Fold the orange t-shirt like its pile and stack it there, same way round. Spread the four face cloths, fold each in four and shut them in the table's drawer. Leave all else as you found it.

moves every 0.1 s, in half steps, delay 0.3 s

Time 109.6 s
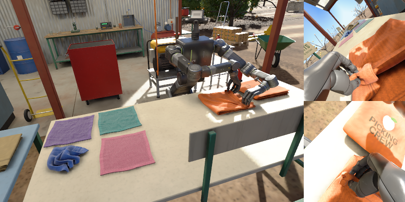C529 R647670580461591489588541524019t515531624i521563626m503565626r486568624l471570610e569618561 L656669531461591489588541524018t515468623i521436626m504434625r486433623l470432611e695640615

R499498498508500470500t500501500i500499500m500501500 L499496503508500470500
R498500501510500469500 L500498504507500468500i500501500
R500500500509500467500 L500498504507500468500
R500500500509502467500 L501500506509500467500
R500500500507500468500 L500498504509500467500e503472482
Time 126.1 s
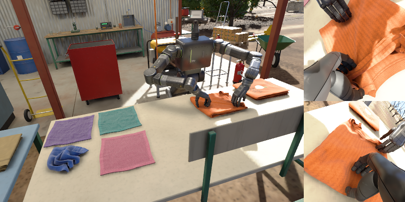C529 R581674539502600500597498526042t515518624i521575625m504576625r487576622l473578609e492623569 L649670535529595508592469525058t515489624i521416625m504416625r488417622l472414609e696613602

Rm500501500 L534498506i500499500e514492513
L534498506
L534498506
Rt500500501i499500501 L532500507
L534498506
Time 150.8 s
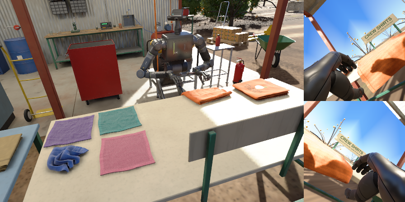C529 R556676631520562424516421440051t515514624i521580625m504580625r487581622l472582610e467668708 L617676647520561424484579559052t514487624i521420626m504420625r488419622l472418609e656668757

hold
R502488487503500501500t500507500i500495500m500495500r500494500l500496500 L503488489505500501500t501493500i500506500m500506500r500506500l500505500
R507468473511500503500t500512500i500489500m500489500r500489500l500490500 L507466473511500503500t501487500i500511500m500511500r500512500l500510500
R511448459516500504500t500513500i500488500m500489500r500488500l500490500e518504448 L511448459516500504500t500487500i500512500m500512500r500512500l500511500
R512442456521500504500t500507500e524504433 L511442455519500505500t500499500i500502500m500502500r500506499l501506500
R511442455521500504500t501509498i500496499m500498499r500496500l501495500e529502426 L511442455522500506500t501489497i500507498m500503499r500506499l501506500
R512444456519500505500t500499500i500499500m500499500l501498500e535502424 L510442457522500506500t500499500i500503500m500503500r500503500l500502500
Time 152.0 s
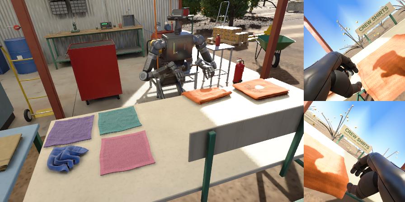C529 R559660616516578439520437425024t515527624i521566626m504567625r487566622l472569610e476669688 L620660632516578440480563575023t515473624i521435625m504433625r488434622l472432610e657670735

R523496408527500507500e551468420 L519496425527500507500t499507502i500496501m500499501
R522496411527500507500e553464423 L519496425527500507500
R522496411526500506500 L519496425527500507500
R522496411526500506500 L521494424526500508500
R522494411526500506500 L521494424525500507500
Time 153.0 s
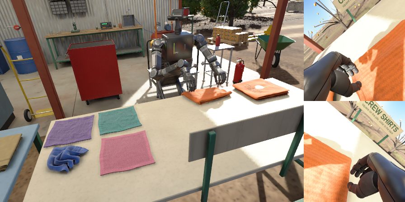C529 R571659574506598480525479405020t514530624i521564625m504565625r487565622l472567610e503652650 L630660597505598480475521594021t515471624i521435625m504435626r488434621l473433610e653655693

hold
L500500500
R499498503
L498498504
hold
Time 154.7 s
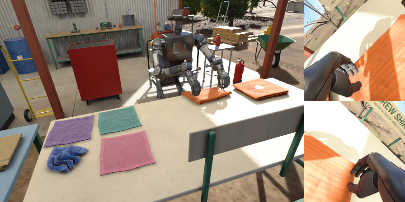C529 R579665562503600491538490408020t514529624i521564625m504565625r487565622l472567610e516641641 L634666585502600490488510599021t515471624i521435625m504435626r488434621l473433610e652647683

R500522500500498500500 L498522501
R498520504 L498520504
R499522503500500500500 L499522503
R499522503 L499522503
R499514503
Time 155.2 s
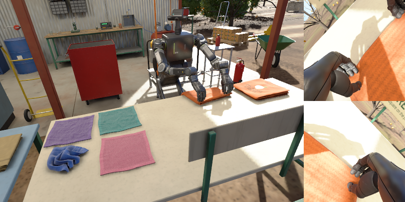C529 R583671555502600495545495411020t514529624i521564625m504565625r487565622l472567610e522636640 L636671579500600495495505600021t515471624i521435625m504435626r488434621l473433610e650644680

L499508503
Rt501499500
Rt501499501 Lt501501500
R498506501
Rt502499501 L500506500
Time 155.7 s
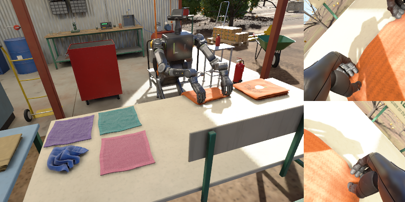C529 R583674556503600495545494411020t514530624i521565625m504565625r487565622l472567610e522637640 L636674579500600494495506600020t514471624i521435625m504435625r488434621l473433610e650645681

R497506499i501501500 L500506493m500501500
R495506496 L500506484t501500501
R495506491 L501506478
R495506491t501499500 L500506477m500499500
R493506492 L502506476
R493506492i499501501 L500508477t501498500
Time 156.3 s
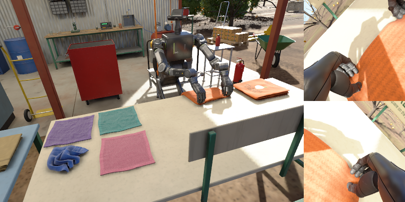C529 R583674555502600495545495411021t516529625i522565625m504564625r487565622l472567610e523637640 L636674577500600494495506600021t515473625i521436625m504437625r488434621l473433610e649644679

R492506491t499500500m500502501 L502508476500500500500t501497500i500498501m499498501
R492506491 L500508477t502497499
R492506491t498500500 L502508476t502496499
R493506492 L502508476m500498501
R493506492 L502506476
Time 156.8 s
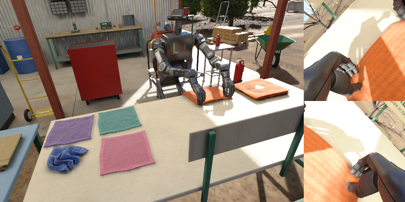C529 R582674553502600495545495411021t517528625i521565626m504564625r487565622l472567610e524635639 L637674571500600495495505600022t514473625i521436625m504436625r488434621l473433610e645639675

R493502495t498500500i500501500m499502501 L500504479
R492488498t497500500 L501490490i501498500
R490474503 L500474500
R491460508 L500460507
R489456518i500499500 L496454516t500500499i499500500
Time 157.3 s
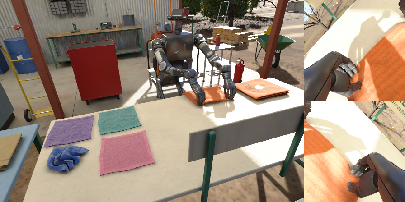C529 R581674551502600495545495411021t516529625i521565626m504565625r487565622l472567610e524633638 L637674565500600495495505600020t515471624i521436626m504435625r488434621l473433610e641633670

R482462541495502499500t501500500m501499500 L490462543496498500500t499501500i499501500m500501499e535530528
R478474566491504496500m501499499e434552522 L486474568490498499500t499502500
R473480585490504494500 L482482589488496500500
R469478594489504493500 L479478600486496499500
R465480603487504494500 L477478608486496499500
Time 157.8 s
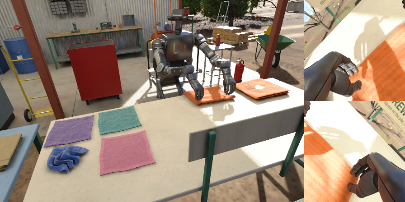C529 R578666557503600492544492411021t514529625i521565626m504565626r487565622l472567610e515639640 L635666571501600492494508599020t516470624i521435626m504435625r488435621l473433610e648638675

R465478603487504494500 L475478609486496499500
R466476605487504494500 L475476609487494501500
R465478603487506494500 L475478609487494501500
R474484582491504496500 L481482587490496499500
R487490545 L490490547
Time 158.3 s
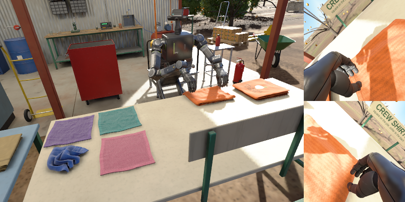C529 R569660581509598480540479411021t515529625i521565626m504565625r487565622l472567610e497653652 L630660596502598479490521597021t515471624i521435626m504435625r488435621l473433610e657654694

L498496513500500500500
hold
R500500500
R499498505497500499500t500498500i500502500m500502500r500503500l500502500 L499500505497500499500t500503500i500497500m500497500r500497500l500497500
R497502527488502495500t500492500i500508500m500508500r500508500l500508500 L496504525487498498500t500509500i500491500m500491500r500491500l500491500
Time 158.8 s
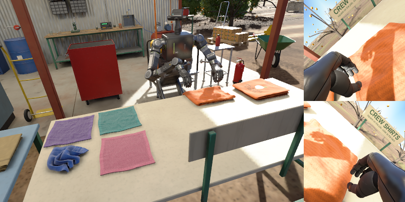C529 R566658591510597476538474411021t515529625i521565626m504565625r487565622l472567610e491657657 L627658607503597474488526596021t515471624i521435626m504435625r488435621l473433610e659658701

R495510547479502491500t500487500i500513500m500513500r501512500l501513500 L492510546478498499500t500514500i500486500m500486500r500488500l500487500
R493514564475502489500t500484500i500516500m500515500r500515500l501513500 L488512560473498497500t500515500i500485500m500485500r500487500l500487500
R491512565473502490500m500511500r500511500l501509499 L488510563472498495500r500490500e509530587
R493514564473502490500l500506499 L488512563472498495500l500494499e505528589
R494514561473502490500 L488514560470498496500e501526594
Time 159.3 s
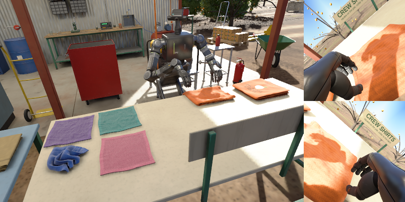C529 R565659597513594467536465413040t515520625i521574626m504575625r488574622l472577610e488660662 L626660612504594465488535593042t515481624i521424626m504424625r488425622l472422610e659661707

R493516560473502490500 L487516561470498496500l500498500e492526599
R494516557472504488500 L489516557470496496500e485520601
R493530548470504487500e472520599 L490532547467496496500e472520608
R493544536464502486500 L493546536463498496500
R493556527462500487500 L494556529460500495500
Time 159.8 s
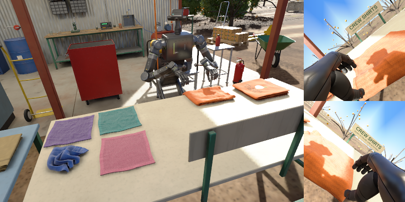C529 R564662611521582447530443424057t514511625i521583626m504583625r487583622l473585609e480668681 L623663627508582443488557581057t515489624i521417626m504417625r488417621l472414609e660668730

R492558526462500487500 L494554526461500492500e397524610
R491552521468500488500e516512595 L495550524466500494500e389520587
R495546519473500493500e509504560 L495548519474500494500e412510560
R497540515475500493500e498498524 L496546516476500495500e459502533
R500528512483498494500e495498507 L496530509482502497500e491498512
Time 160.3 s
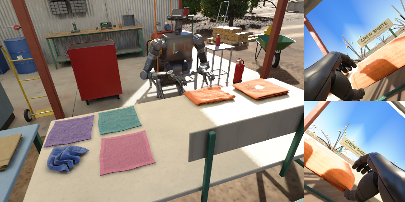C529 R562673619528560425521420444057t514511625i521583626m504583625r487583622l473585609e476673708 L621673635512560421490580559057t515489624i521417626m504417625r488417621l472414609e646673757

L498512504e502498503
Le502500499
hold
hold
L501498497
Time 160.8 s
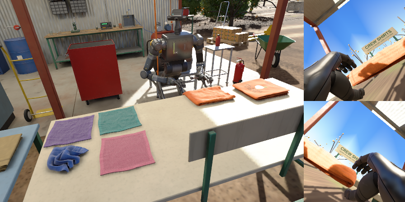C529 R562680622532547418517412456057t514511625i521583626m504583625r487583622l473585609e477673716 L620680637513547413493588546057t515489624i521417626m504417625r488417621l472414609e635674766

hold
R500500496 L500498496
L501498495
hold
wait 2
R505504485488502495500t501497500i500503500m500503500r500504500l500503500 L505504488489498497500t500504500i500496500m500496500r500496500l500497500
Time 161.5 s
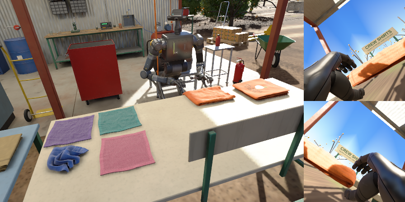C529 R561679622532547418517412456057t514511625i521583626m504583625r487583622l473585609e477673716 L620679637513547413493588546057t515489624i521417626m504417625r488417621l472414609e635674765

R508508474479502491500t501492500i500508500m500508500r500508500l501504500 L509510476477498497500t500508500i500492500m500492500r500492500l501495499
R513512467472500491500 L513514467470500496500
R513512467472498491500t500495500 L512512465470502496500l500496499
R513512470471498489500l500502500 L510512469469500495500
R511510471473500490500l499503499 L510510469472500495500
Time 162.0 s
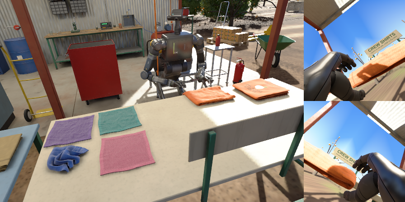C529 R563680618533536413513407466070t515505625i521589626m504589625r487590622l473589609e478674709 L622681633515536408494593535070t515495624i521410626m504410625r488410622l473411609e642674758

R510506469483500494500 L508508470482500497500
R509502467494500497500 L509502467
R509500467 L509500467
R509500467 L509498467
R507500468 L507500468
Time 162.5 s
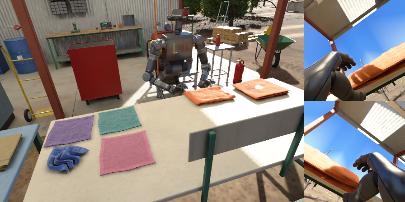C529 R565682610535517408506401484073t515503625i521591626m504591625r487591622l473589609e484675697 L624682625515517403497599517073t515497624i521409626m504409625r488409621l472407608e646675745

R507500468 L507500468
R507500468 L507500468
R509498467 L510498469
R510498469 L509498467
R508498470 L508498470e493500476
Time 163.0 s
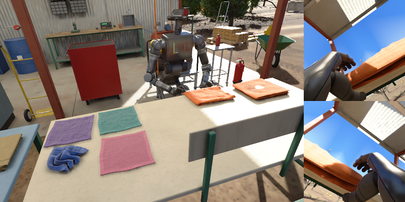C529 R567682602535517408506402484073t515503625i521591626m504591625r487591622l473589609e487675692 L626682617515517403497598517073t515497624i521409626m504409625r488409621l472407608e646675738

R505492481 L505492481e493500488
R500484493 L503486494
R498480501 L500480500
R499482503 L499480503
R500488500
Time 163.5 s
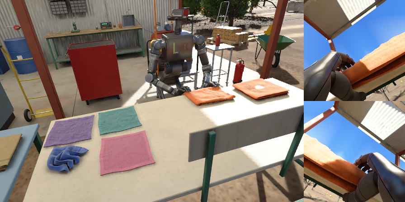C529 R569681596535517408506402484073t515503625i521591626m504591625r487591622l473589609e490674688 L628681612515518403497598517073t515497624i521409626m504409625r488409621l472407608e645675733

R500494500 L500494500
hold
R500498500
hold
hold
hold
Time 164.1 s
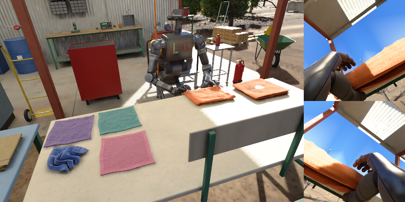C529 R569678596535518408506402484073t515503625i521591626m504591625r487591622l473589609e489674688 L628678612515517403497598517073t515497624i521409626m504409625r488409621l472407608e646675734

R501498502 L499498503
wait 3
R497498506 L497498506
R495496512 L496496514
R496496516 L496496516
R497494515 L497494515
R497494511e496504514 L497492511
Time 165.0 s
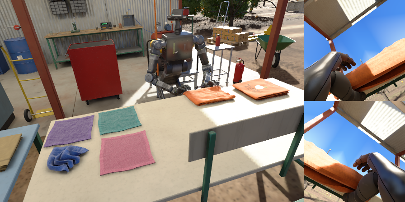C529 R569678597535518408506402484073t515503625i521591626m504591625r487591622l473589609e489674689 L628678612515517403497598517073t515497624i521409626m504409625r488409621l472407608e646675734

R499488505 L499488505
R501486502 L500486500
R500484500 L500486500
R498486501 L500486500
R498486501 L501486502
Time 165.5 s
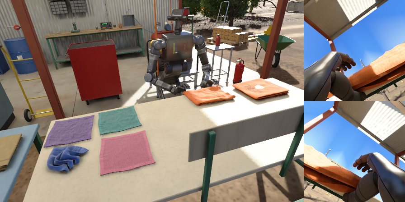C529 R568676600535517408506402484073t515503625i521591626m504591625r487591622l473589609e487674692 L627677616515517403497598517073t515497624i521409626m504409625r488409621l472407608e646675738

hold
L500496500
hold
hold
R500498500
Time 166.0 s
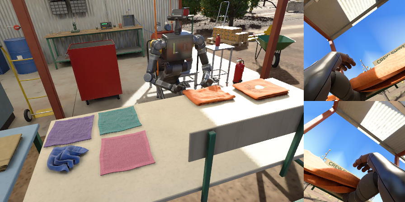C529 R568674600535517408506402484073t515503625i521591626m504591625r487591622l473589609e487674692 L627674616515517403497598517073t515497624i521409626m504409625r488409621l472407608e646675738

Rt500502500i500499500m500497500r500497500l499498500 Lt500495500i500502500m500504500r500503500l500507501
R500500500t500504500i500497500m500495500r500495500l499497500 L500500500t500493500i500504500m500505500r500505500l500508501
R500502500m500495500l499498500 L500502500m500505500r500505500l500508501
R500504500t500504500i500497500m500495500r500495500l499501499 L500504500t500494500i500504500m500505500r500505500l500506500
R500504500t500504500i500497500m500495500r500495500l499503498 Lt500495500i500504500m500505500r500505500l500506500
R500504500t500504500i500497500m500495500r500495500l499503498 L499502503t500495500i500504500m500505500r500505500l500505500
R501502502t500504500i500497500m500495500r500495500l499508498 L499502503t500496500i500504500m500505500r500505500l500506500
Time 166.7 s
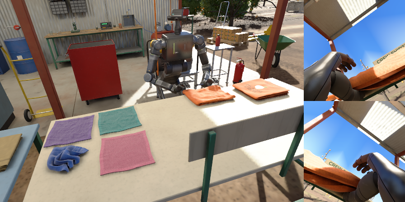C529 R568674600535518408506402484065t515506625i521588626m504586625r487586622l473583611e487674692 L627675616515517403497598517061t515490624i521413626m504415625r488414621l472417609e646675738

R499502503t500504500i500497500m500495500r500495500 L499504503t500496500i500504500m500505500r500505500l500506500
R499504503t500504500i500497500m500495500r500495500 L500504500t500496500i500505500m500505500r500505500l500506500
R498504501t500504500i500496500m500495500r500495500 L500504500t500496500i500505500m500505500r500505500l500506500
R500504500t499504500i500496500m500495500r500495500 L500504500t500496500i500505500m500505500r500505500l500505500
R500504500t499504500i500496500m500495500r500495500 L500504500t500496500i500505500m500505500r500505500l500505500
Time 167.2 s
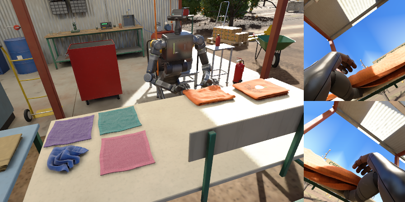C529 R568675601535517408506402484055t515511625i521584626m504578625r487578622l472589609e487674692 L627675616515517403497598517049t515485624i521419626m504422625r488422622l472425609e646675738

R500504500t500504500i500495500m500495500r500495500 L500504500t500496500i500505500m500505500r500505500l500505500
R500504500t500504500i500495500m500495500r500495500 L501504502t500496500i500506500m500505500r500505500l500505500
R500504500t500504500i500494500m500495500r500495500 L499504503t500496500i500506500m500505500r500505500l500505500
R499504503t500504500i500494500m500495500r500494500 Lt499496500i500506500m500505500r500505500l500505500
Rt500505500i500493500m500495500r500494500 L498504501t499496500i500506500m500505500r500505500l500505500
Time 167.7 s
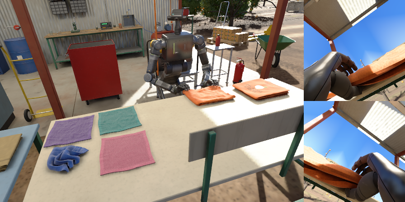C529 R568677601535517408506402484041t515517625i521576626m504570625r487570622l472590609e487674692 L627677616515517403497598517034t516479624i521428626m504430625r488430622l472434609e646675738

R498504501t500505500i500493500m500495500r500494500 L500504500t500496500i500506500m500505500r500505500l500505500
R500504500t500505500i500493500m500495500r500494500 L500504500t500495500i500506500m500505500r500505500l501505500
R500504500t500505500i500493500m500495500r500494500 L500502500t500495500i500506500m500505500r500505500l501505500
R500502500t500506500i500493500m500495500r500494500 L501502502t500495500i500506500m500505500r500505500l500505500
R498504501t500506500i500493500m500495500r500494500 L501504502t500495500i500506500m500505500r500505500l500505500
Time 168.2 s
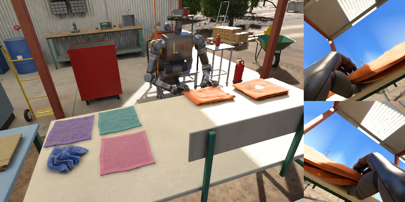C529 R568678601535518408506402484028t515522625i521567626m504563625r487562622l472590609e487674692 L627678616515517403497598517022t515474624i521436626m504437625r488437622l472441609e646675738

Rt499506500i500493500m500494500r500494499 Lt500495500i500507500m500505500r500505500l500505500
R499504503t499506499i500492499m500494499r500493499l501500500 L498504501t500494500i500507499m500505500r500505500l500505500
R500506500t500507499i500492499m500493499r500493499 L498506501t500494500i500509499m500506500r500505500
R500508500t500507499i500492499m500493499r500493499 Lt500493500i500509498m500507499r500506500
R500508500i500492498m500496499r501497499 L500508500t500495499i500506498m501504498r500508499
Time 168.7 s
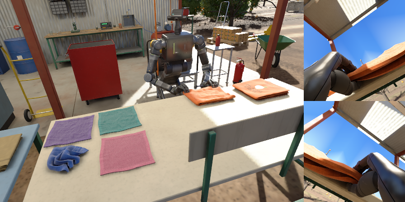C529 R568678601535517408506401484014t515529625i521558626m504557626r487555622l472590609e487674692 L627679617515517403497599517010t515468625i521443627m504443626r488444622l472449609e646675738

Rt501504499i500494498r501496498 Lt502476491i498516494m501510495
Rt503522493i499486495m500492496r502494497 Lt504460481i497525489m502515493r501508496
Rt505537483i498478490m501487493r501493497l501499500 Lt506452472i497529485m501517491r502511495
Rt507546475i497472486m501484492r501492496l501498501 Lt507454473r502510495
Rt506542477 Lt506456474
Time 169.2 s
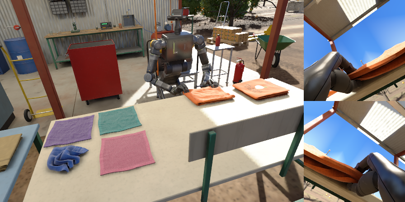C529 R567678602535516408506401485009t514531625i521554627m504555626r487553623l472590609e487674692 L627678617516516403498599516004t515464625i521446627m504445627r486447624l472451609e646675738

Rr502492496l500497501
Rl501498501
Rt506541477
Rl501500500
R501504497505500501500l500501500 L499504498506502503500
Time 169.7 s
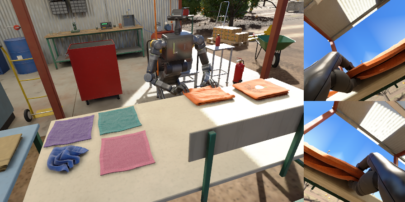C529 R567678602535516408506401485004t515536624i521554627m507555627r487553623l472587610e487674692 L627678617516516403498599516002t516462624i522445627m509445627r486447623l472451609e646675738

R502490496511500503500 L501490497511502503500
R501478495515498505500 L500480496515500503500e491502524
R501470495515498505500r501493497 L500470496515500503500i496530485e483504523
R500466496512500505500i497471486 L501466497514500504500
R501466497512502505500 L502464496513500502500
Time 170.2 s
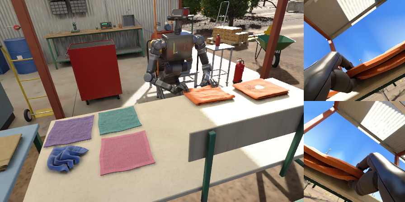C529 R568677601535520408507402482004t515536624i521554627m507554627r488552622l472587610e487674692 L627677617515520403497598520002t516463624i522445627m509445627r487449622l472451609e647675739

R501464497512500505500e512510528 L502464496513500502500
R502464496512500505500t506542476m498484491e519510528 L500466496511500503500
R501474497508500502500m498484492e515508522 L501474497508500502500
Ri497471485
L500496500
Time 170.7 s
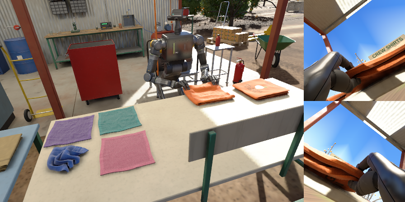C529 R568669600534531411511405471003t515535624i521553627m507554627r488550621l472588610e486675697 L627670616514532406495595531002t517463624i522445627m509446627r487452621l472451609e642676743

R500498500500500500500t506543476m502484491 L500498500
hold
hold
hold
hold
hold
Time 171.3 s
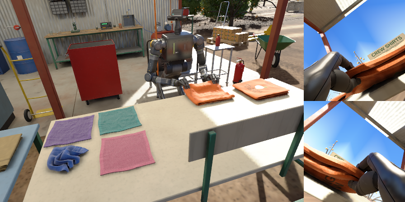C529 R568667600534534412512406468003t515535624i521553627m503553627r488549621l472588610e488676700 L627667616514534407495594534002t517463624i522445627m509446627r487452621l472451609e637678745

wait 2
R501486495505500501500 L501488495504500500500e478504499
R503474489509500504500 L504476491510498501500e457510497
R502466487511500503500 L503466489511498503500e445510493
R502466487509500504500 L503464489510500501500e468506488
R503456485512500505500 L504452486512500500500e541492472
R505446481516500507500 L505446481517500502500e610476450
R508440477520500507500 L507442475523500503500m496516492
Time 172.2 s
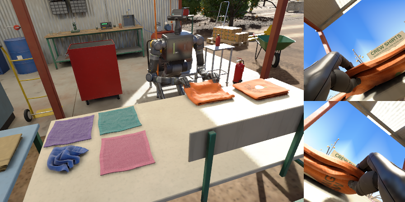C529 R568663599533540414514408463003t515535624i521553626m503553627r488549621l472588610e493678702 L628663614514540409493592539002t517463624i522445627m509446627r487452621l472451609e629679743

R508438474524500509500 L507440473525500504500
R507434473524500509500 L506434471525502504500
R507436468524500509500e495452395 L507436468525502504500
R510438464523500508500e506450402 L509438463524500505500t505456474
R512438461521500509500 L509438460523500503500
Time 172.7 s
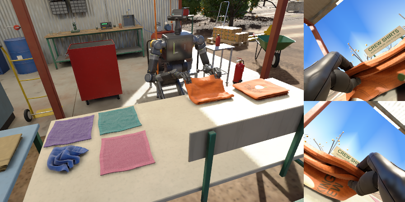C529 R570649593530554421519416450003t515535624i521553626m503552626r488549621l472588610e488671681 L629650609514554417491584553001t516463624i522445627m502447626r488453621l472451609e654671727

R511440459520500507500 L509440460523500503500
R509438460520500507500 L510438462521500504500
R509438460520500507500 L510438462521500504500
R510436462520498507500 L510436462520500502500e511438422
R511440463518500508500 L510438462520500502500
